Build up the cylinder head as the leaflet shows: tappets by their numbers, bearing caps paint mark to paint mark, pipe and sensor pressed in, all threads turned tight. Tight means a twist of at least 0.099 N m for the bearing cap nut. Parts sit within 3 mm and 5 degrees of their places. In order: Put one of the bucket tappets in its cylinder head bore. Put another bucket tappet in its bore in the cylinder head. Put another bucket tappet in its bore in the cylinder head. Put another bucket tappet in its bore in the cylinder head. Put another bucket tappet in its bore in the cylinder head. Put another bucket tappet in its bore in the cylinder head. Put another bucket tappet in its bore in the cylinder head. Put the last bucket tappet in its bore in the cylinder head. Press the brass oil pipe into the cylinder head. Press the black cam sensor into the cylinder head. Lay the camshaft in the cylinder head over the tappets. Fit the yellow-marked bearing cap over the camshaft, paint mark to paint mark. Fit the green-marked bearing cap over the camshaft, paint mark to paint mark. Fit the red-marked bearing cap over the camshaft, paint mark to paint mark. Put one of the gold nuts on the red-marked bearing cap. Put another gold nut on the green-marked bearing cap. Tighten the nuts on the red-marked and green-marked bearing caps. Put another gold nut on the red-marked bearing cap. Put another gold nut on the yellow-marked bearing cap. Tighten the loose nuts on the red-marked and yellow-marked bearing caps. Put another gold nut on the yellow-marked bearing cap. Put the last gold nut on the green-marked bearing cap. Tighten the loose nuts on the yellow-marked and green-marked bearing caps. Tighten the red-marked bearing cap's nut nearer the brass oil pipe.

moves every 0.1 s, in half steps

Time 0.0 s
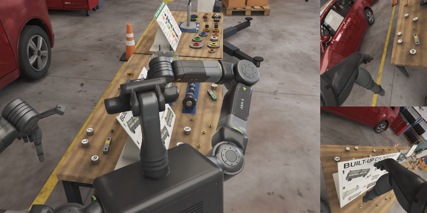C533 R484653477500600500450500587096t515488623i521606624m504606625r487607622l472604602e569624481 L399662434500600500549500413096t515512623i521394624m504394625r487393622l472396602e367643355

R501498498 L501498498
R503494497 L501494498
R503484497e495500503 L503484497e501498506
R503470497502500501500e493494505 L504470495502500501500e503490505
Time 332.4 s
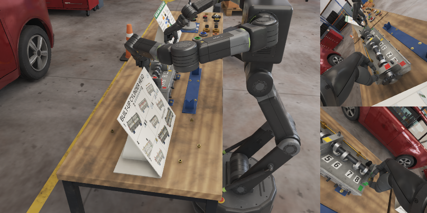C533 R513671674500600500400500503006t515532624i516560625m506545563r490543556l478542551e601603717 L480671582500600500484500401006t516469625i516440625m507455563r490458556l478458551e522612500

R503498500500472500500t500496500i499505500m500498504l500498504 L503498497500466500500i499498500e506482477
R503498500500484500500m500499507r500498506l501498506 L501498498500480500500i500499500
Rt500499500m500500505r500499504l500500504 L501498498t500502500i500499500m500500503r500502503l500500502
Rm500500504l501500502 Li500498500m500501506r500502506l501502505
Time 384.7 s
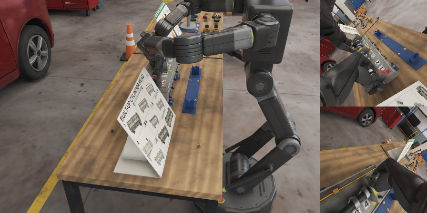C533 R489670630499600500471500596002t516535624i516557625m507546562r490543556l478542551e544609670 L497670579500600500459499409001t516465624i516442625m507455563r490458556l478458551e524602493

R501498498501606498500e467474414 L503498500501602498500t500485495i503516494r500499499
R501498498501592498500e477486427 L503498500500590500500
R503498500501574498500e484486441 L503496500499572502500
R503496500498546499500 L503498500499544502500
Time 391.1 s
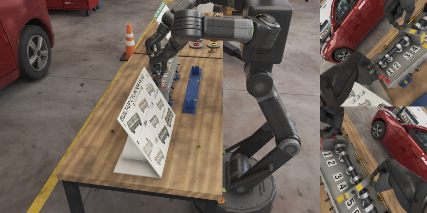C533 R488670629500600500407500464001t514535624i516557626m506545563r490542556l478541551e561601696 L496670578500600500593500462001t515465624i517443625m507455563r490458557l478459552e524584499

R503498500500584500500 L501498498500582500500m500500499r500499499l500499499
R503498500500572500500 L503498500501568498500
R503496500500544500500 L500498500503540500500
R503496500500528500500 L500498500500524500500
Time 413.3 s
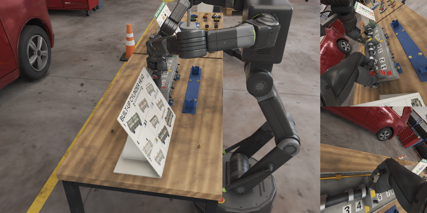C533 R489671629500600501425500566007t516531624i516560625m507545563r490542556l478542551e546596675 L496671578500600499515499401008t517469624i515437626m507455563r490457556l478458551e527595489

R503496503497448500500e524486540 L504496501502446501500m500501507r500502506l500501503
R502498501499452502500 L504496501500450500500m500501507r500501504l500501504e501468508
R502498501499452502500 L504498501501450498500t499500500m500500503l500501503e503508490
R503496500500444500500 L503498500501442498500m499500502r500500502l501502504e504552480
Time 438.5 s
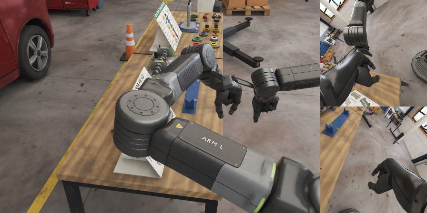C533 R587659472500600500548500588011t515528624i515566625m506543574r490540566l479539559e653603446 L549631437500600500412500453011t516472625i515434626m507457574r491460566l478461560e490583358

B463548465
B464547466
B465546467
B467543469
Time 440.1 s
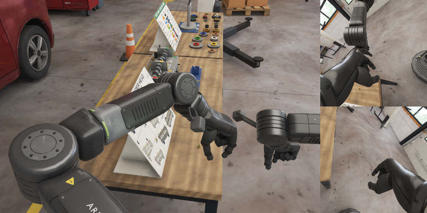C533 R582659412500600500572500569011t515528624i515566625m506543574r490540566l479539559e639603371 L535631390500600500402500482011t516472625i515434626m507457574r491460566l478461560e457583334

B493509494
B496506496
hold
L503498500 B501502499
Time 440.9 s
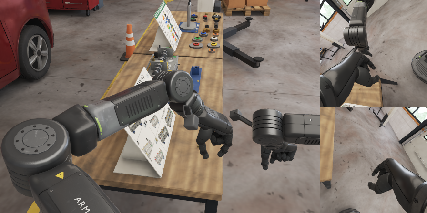C533 R579659413500600501574500567011t515528624i515566625m506543574r490540566l479539559e633603371 L532630392500600500401500485011t516472625i515434626m507457574r491460566l478461560e451583339

B526526490
B531530489
B535534488
B539538486
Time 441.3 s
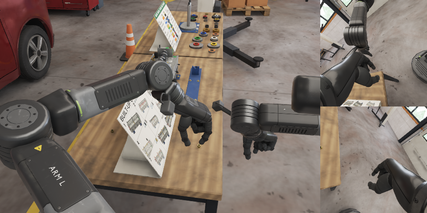C533 R568659425500600500576500565011t515528624i515566625m506543574r490540566l479539559e622603381 L521631406500600500401500488011t516472625i515434626m507457574r491460566l478461560e439583354

B542541485
B544543484
B547546483
B549548482
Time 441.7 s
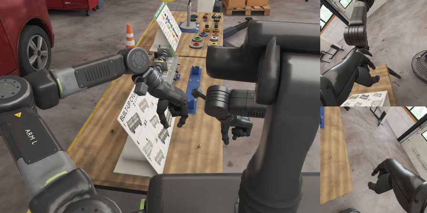C533 R555659443500600500579500561011t515528624i515566625m506543574r490540566l479539559e607603396 L507631426500600500400500493011t516472625i515434626m507457574r491460566l478461560e422583378

B550548482
B551549482
B551550482
B551550482
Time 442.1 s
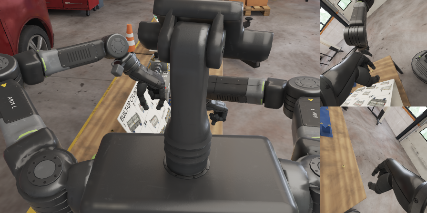C533 R540659464500600500583500556011t515528624i515566625m506543574r490540566l479539559e590603414 L491631450500600500400500498011t516472625i515434626m507457574r491460566l478461560e405583407

B550548482
B549547482
B547546483
B544543485
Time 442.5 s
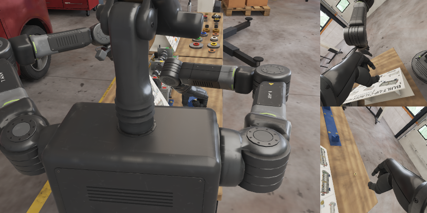C533 R528659485500600500586500552011t515528624i515566625m506543574r490540566l479539559e574603432 L478631473500600500400500504011t516472625i515434626m507457574r491460566l478461560e389583435

B542541485
B538538486
B534534487
B530529489
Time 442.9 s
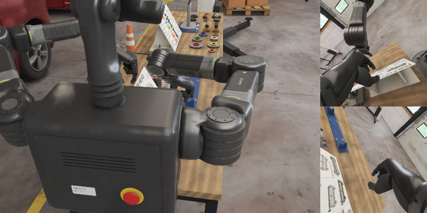C533 R518659502500600500588500548011t515528624i515566625m506543574r490540566l479539559e563603447 L468631493500600500400500508011t516472625i515434626m507457574r491460566l478461560e378583458

B526525491
B521521493
B516516494
B511510496
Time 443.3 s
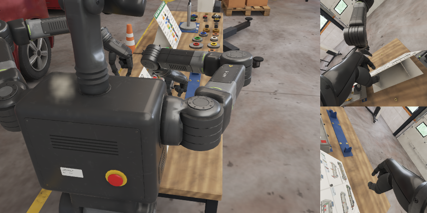C533 R514659512500600500589500546011t515528624i515566625m506543574r490540566l479539559e557603456 L463631504500600500401500510011t516472625i515434626m507457574r491460566l478461560e372583471

R502496494500500500500 B506505498
hold
hold
hold
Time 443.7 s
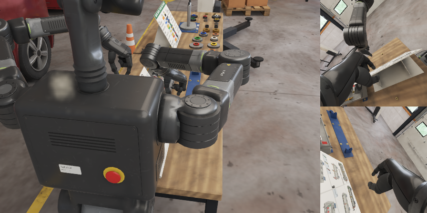C533 R513659513500600500589500546011t515528624i515566625m506543574r490540566l479539559e556603457 L463631505500600500401500511011t516472625i515434626m507457574r491460566l478461560e371583473

hold
hold
R500500500
hold
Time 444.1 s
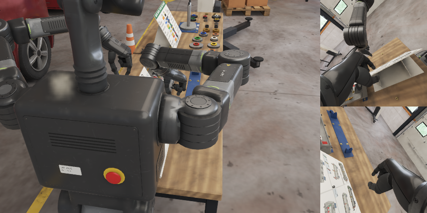C533 R513659513500600500589500546011t515528624i515566625m506543574r490540566l479539559e556603457 L462631505500600500401500511011t516472625i515434626m507457574r491460566l478461560e371583473

hold
hold
hold
R505504497500492500500t500496500i500503500 L492510507500492500500t499502500i500498500
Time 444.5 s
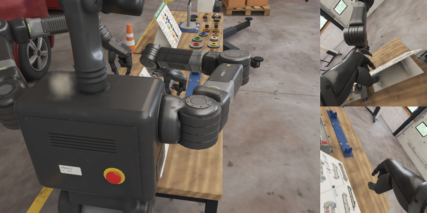C533 R513659513500600500589500546011t515528624i515566625m506543574r490540566l479539559e556603457 L462631505500600500401500511011t516472625i515434626m507457574r491460566l478461560e371583473

R511510493500482500500t500491500i500509500 L482524519500482500500t499508500i500493500
R518518491500474500500t500489500i499511500 L473538530500472500500t500511500i500489500
R522522489500468500500 L468548536500466500500
R524524486500464500500i500503500 L467556538500464500500
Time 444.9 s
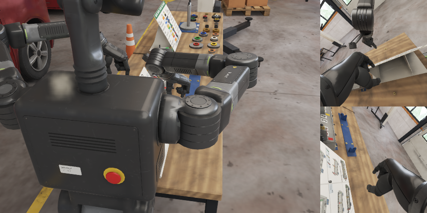C533 R516663512500600500580500561027t515518624i515576625m506543574r490540566l479539559e562604454 L457639511500600500400500492026t515482625i515424626m507457574r491460566l478461560e367586471

R524526486502462501500 L467562538502462501500i500499500e483512492
R523526488502462501500 L470566535502460501500e489506494
R524526486500462500500 L471570533503460500500
R526526487500462500500 L473578530503462500500
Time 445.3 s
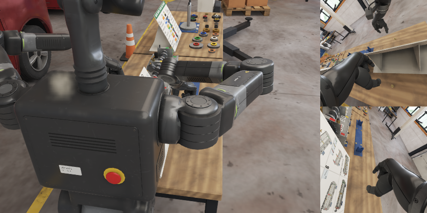C533 R521669509500600500559500581028t515517624i515577626m506543574r490540566l479539559e572606447 L450653519500600500407500464028t515483625i515423626m507457574r491460566l478461560e364588470

R524526489500462500500e539502465 L476584527500462500500
R523524488500462500500e536500465 L480592522500462500500
R523524488502462501500e536504462 L481598521502462501500
R524526489502462501500e534506461 L485604516502464501500
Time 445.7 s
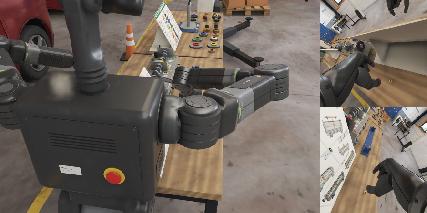C533 R526675507501600500534500594028t515517624i515577626m506543574r490540566l479539559e581607439 L445673525500600499421499439028t515483625i515423626m507457574r491460566l478461560e366593472

R526524487500462500500e530504463 L490604512503464500500
R523524488500464500500e529502464 L494606508503466500500
R523526488499462502500e525504466 L493602505500468500500
R522526489500462503500e525500466 L496580502500476500500
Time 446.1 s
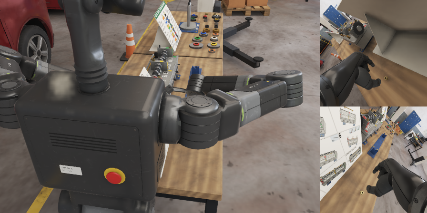C533 R531681505501600499506500600028t515517624i515577626m506543574r490540566l479539559e587607431 L443696527500600499438499421028t515483625i515423626m507457574r491460566l478461560e370606474

R522526489502464501500 L499552502503484500500
R522528489500464500500 L498526499
R522528489500462500500 L500506497
R519530489500462500500
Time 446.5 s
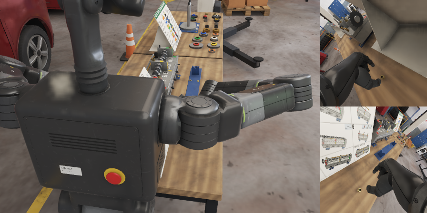C533 R535686503500600500482500598028t515517624i515577626m506543574r490540566l479539559e590607426 L443703528500600500444500417028t515483625i515423626m507457574r491460566l478461560e371613474

R519534489500462500500
R516534490500462500500
R515536491502464501500
R511538493502466501500
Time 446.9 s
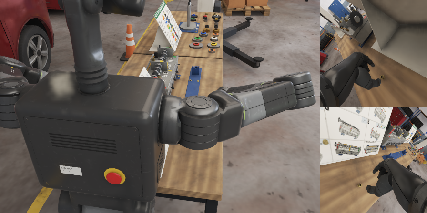C533 R540695501500600500453500588028t515517624i515577626m506543574r490540566l479539559e590605426 L443704527500600500444500417028t515483625i515423626m507457574r491460566l478461560e371614474

R511538496501466498500e489512517
R507532498501472498500
R501526496500480500500
R499512494500488500500
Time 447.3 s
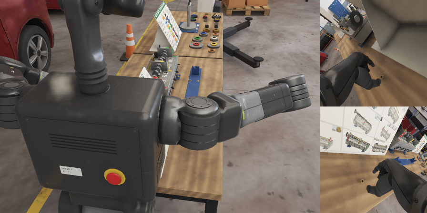C533 R541703501500600500436500577028t515517624i515577626m506543574r490540566l479539559e589610428 L443704527500600500444500417028t515483625i515423626m507457574r491460566l478461560e371614474

R500504497
hold
hold
hold
hold
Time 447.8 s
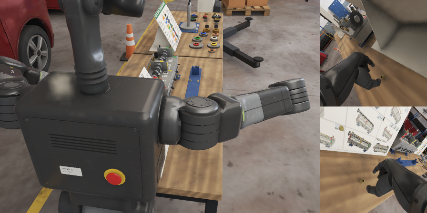C533 R541704501500600500434500575028t515517624i515577626m506543574r490540566l479539559e589611427 L443704527500600500444500417028t515483625i515423626m507457574r491460566l478461560e371614474

R497496497
L498498499
hold
hold
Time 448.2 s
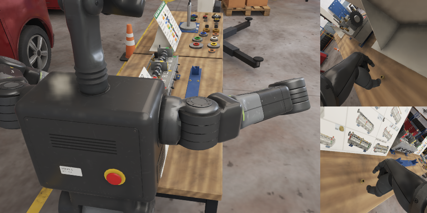C533 R541703501500600500434500575028t515517624i515577626m506543574r490540566l479539559e589611427 L443704528500600500444500417028t515483625i515423626m507457574r491460566l478461560e371614474

R493508492500502500500t500502500i500498500 L495508493t500497500i500503500
R491518485500504500500t500506500i500495500 L493518489500502500500t500494500i500506500
R493524484500504500500i500495500 L492524488i500506500
R494526488502504501500i500495500 L492526491500502500500t500495500i500506500
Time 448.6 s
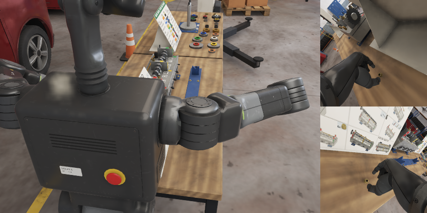C533 R540708498500600500436500577021t515522624i515572626m506543574r490540566l479539559e588611428 L442708526500600500443500418020t515478625i515429626m507457574r491460566l478461560e371616473

R495526491t500503500i500495500e491506511 L495526493500502500500t500495500i500506500
R497522495t500503500i500495500e490506512 L498522496t500495500i500506500
R500520497t500504500i499495500e492512507 L500518497t499495500i500506500
R501520496t500504500i500494500e495516503 L500518497t499495500i500506500
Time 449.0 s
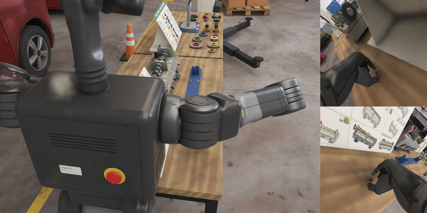C533 R540713498499600500437500577015t515525624i515567626m506543574r490540566l479539559e587613430 L441713525500600500442500418011t515472625i515436626m507457574r491460566l478461560e371619473

Rt500504500i500494500e498512499 L501508498t500495500i501506500
Rt500504500i501494500 Lt500495500i501507500
Rt500504500i501494500 Lt500494500i501507500
R498498499t500504500i501494500 Lt500494500i501507500
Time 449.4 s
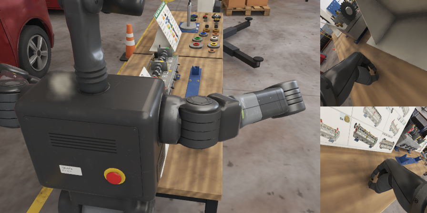C533 R540714497499600500437499577006t515530624i516559626m506543574r490540566l479539559e587615429 L442714525500600500442500418003t515467625i516442627m507457574r491460566l478461560e372620473

Rt500504500i500494500 Lt501496498i501505498
Rt500504500i500494500 Lt501490496i502510495m500500498r499500498l500499498
Rt500503499i500496498 Lt501485494i502515493m500500497r500500497l501500497
Rt501508497i502491496m500500498r500500498l500500499 Lt501484495m500500497r500500497l501499497
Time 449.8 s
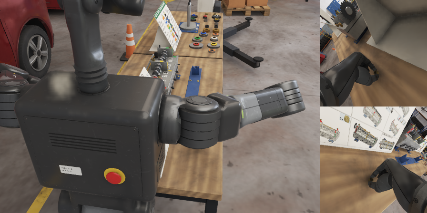C533 R539714498499600500437499577003t515531625i516556627m506543574r490540566l479539559e586615430 L442714525500600500442500418001t515466624i516444625m507456572r490460564l479461558e372620473

Rt501514496i502486494m500500497r500500497l500500497 Lt502485495m500500497r500500497l501499497
Rt501515495m500500497r500500497 Lm500500497r500500497
R498494499i502486495m500500497r500500497l501500497 L500494497m500500497r500500497l500500498
R498488499m500500497r500500497 L498486499m500500497r500500497l500500498
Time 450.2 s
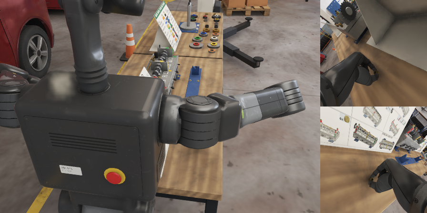C533 R539713498499600500437499577002t515533624i516556626m506543570r490540562l479539556e586615430 L442713525500600500442500418001t515466624i516444625m507456568r490460560l479460554e372620473

R500472497t502513496i503485494m500500497r500500497l501501498e507488495 L498468499
R500452497m500500497r500500497l500500498e515482481 L500446497m500500497r500499498l500499498
R503428497 L500418497
R507412498m500500497r500501497l500500498 L500400497m500500497l500499498
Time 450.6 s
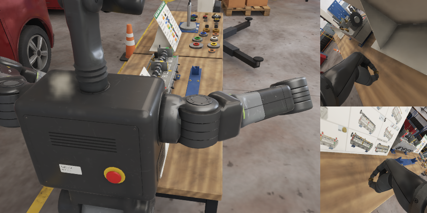C533 R540702498500600501437499577002t515533624i517555626m506544567r490540559l479539554e589610426 L442700525500600500442500418001t515466624i516444625m507456565r490459557l478459552e369613473

R513404497 L500390497m500499498r499499499e481430498
R518400494m500500497l500501498e515478479 L498386499e484426495
R525402492498500499500e522458464 L498386499e485430490
R532404492m500501498r500501499l500501499e520458462 L501388498m500500499r500499499
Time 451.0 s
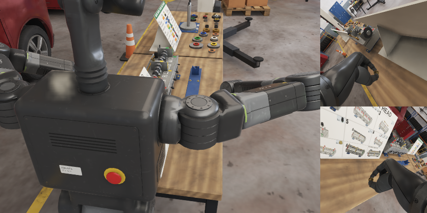C533 R545682497500600500437500578002t515533624i517555626m506544563r490541557l478540552e595601418 L442676525500600500442500418002t515466624i516444625m507455563r490458557l478458551e364598471

R539408490 L500388497
R546410491 L500384500
R550420489r499502499l500501500 L498390499
R550428489 L500388497
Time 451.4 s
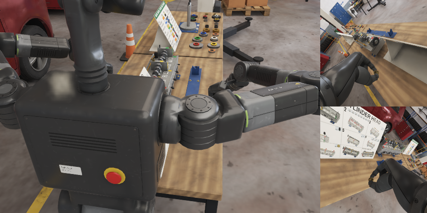C533 R553665495500600500437500578002t515533624i517555626m506545563r490542556l478541551e598596408 L442655525500600500442500418002t515466624i516444625m507455563r490458556l478458551e361587467

R542446490 L500390497
R529462493 L500396500e500458487
R514480496e501490493 L499418502e505462491
L498442499e502478494
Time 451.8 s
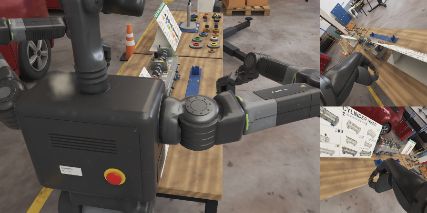C533 R560657494500600500437500577002t515533624i517555626m506545563r490543556l478542551e600595404 L442633525500600500442500418002t515466624i516444625m507455563r490458556l478458551e360578464

L498470499
L497490497
hold
hold
R500498497
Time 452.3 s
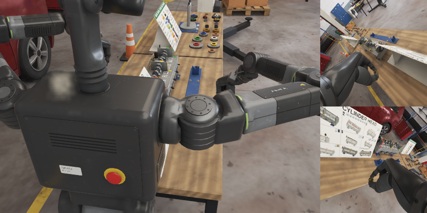C533 R560657494500600500437500577002t515533624i517555626m506545563r490543556l478542551e600594404 L442631525500600500442500418002t515466624i516444625m507455563r490458556l478458551e360577464

Rt503513496 L498498499 B498498502
B494493505
B489488509
B484484513
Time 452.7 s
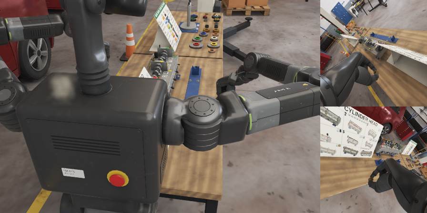C533 R561657492500600500435500576002t516533624i517555626m506545563r490543556l478542551e602594403 L441631522500600500444500417002t515466624i516444625m507455563r490458556l478458551e361577459

B480480516
B476475519
B472470523
B468467526
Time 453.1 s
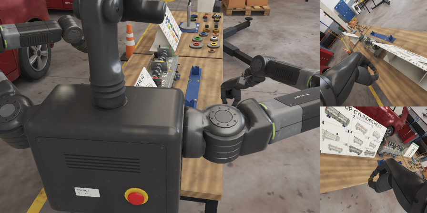C533 R564657485500600500431500572002t516533624i517555626m506545563r490543556l478542551e610594399 L443631506500600500449500414002t515466624i516444625m507455563r490458556l478458551e366577441

B465463529
B462459531
B460456534
B458455535
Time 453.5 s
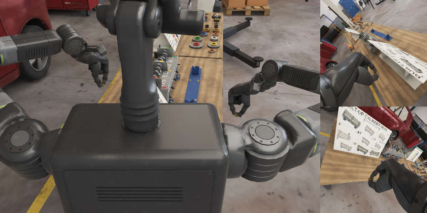C533 R569657474500600500424500565002t516533624i517555626m506545563r490543556l478542551e623594393 L447631484500600500458500409002t515466624i516444625m507455563r490458556l478458551e377577413

B455452537
B453449539
Lt503486496r500499500 B453448540
B452447541
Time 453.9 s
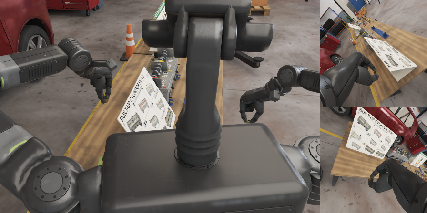C533 R578657462500600500417500555002t516533624i517555626m506545563r490543556l478542551e640594389 L455631457500600500469500405002t515466624i516444625m507455563r490457556l478458551e393577379

B451447541
B450447541
B452448540
B453448539
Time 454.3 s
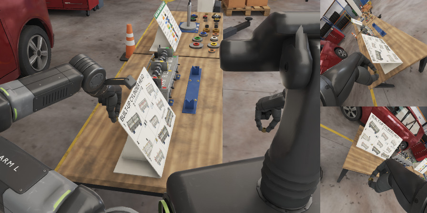C533 R588657451500600500410500544002t516533624i517555626m506545563r490543556l478542551e658594386 L467631431500600500481500402002t516466624i516444625m507455563r490457556l478458551e415577345

B453449539
B455451538
B456453537
B459456534
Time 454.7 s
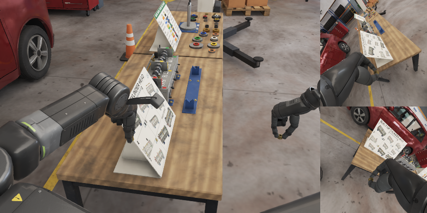C533 R598657442500600500406500534002t516533624i517555626m506545563r490543556l478542551e676594385 L481631408500600500492500400002t516466624i516444625m507455563r490457556l478458551e439577317

B462459532
B465462530
B468466526
B471470523
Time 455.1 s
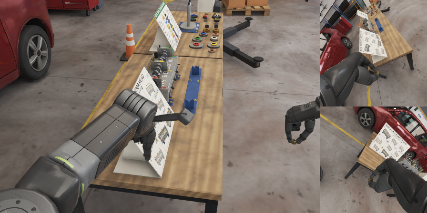C533 R607657436500600500403500526002t516533624i517555626m506545563r490543556l478542551e690594386 L493631392500600500501500400002t516466624i516444625m507455563r490457556l478458551e460577296

B475474520
B479479517
B483483514
B488487510
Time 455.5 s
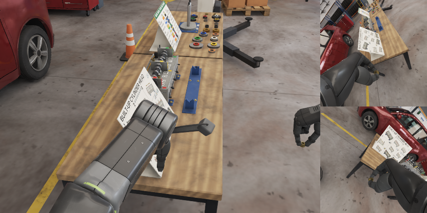C533 R612657433500600500402500521002t516533624i517555626m506545563r490543556l478542551e698594387 L500631383500600500506500400002t516466624i516444625m507455563r490457556l478458551e473578285

B492492506
hold
B501498501
B503496502
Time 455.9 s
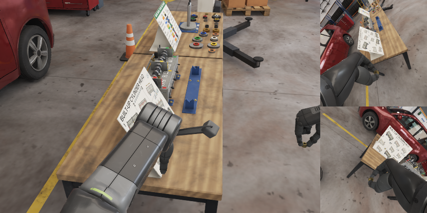C533 R612657432500600500402500520002t516533624i517555626m506545563r490543556l478542551e700594388 L500631382500600500507500400002t516466624i516444625m507455563r490457556l478458551e476578283

B505493504
B507489505
B509486506
B511483507
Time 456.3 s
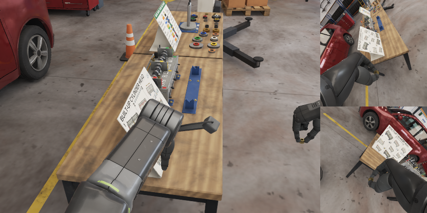C533 R613657438500600500402500518002t516533624i517555626m506545563r490543556l478542551e701594394 L502631386500600500509500400002t516466624i516444625m507455563r490457556l478458551e479577286

B513481508
Lt501485495 B515478510
B516475512
B518472513
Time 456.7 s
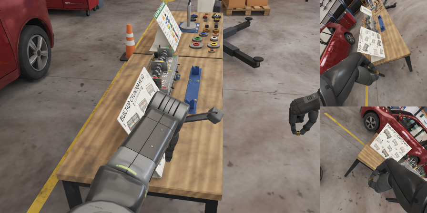C533 R613657449500600500401500515002t516533624i517555626m506545563r490543556l478542551e703594407 L504631393500600500512500401002t515466624i516444625m507455563r490457556l478458551e485577292

B521469514
B523466515
B524464516
B526462517
